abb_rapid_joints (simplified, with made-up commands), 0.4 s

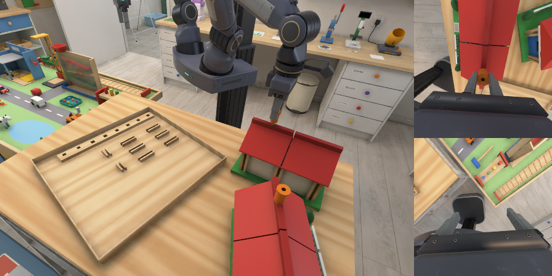R joints -9 6 -4 111 -21 67 14, 374 -242 1049, 0 0 -100, 0 -100 0, 110. L joints 20 34 -83 85 37 71 18, 170 649 995, -1 0 -100, 86 51 0, 25. Torso joints 527. Base. Camera 620 1011 1345, -40 -65 -65, -87 49 4
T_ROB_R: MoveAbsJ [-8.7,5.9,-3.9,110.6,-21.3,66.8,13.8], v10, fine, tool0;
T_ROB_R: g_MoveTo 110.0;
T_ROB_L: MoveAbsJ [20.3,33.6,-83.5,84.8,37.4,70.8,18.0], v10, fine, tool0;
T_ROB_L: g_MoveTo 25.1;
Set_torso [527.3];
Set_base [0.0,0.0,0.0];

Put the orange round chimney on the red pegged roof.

T_ROB_L: MoveAbsJ [20.6,33.9,-83.1,85.2,37.7,70.2,17.8], v10, fine, tool0;
T_ROB_L: g_MoveTo 0.0;
Set_base [-0.1,0.2,0.0];
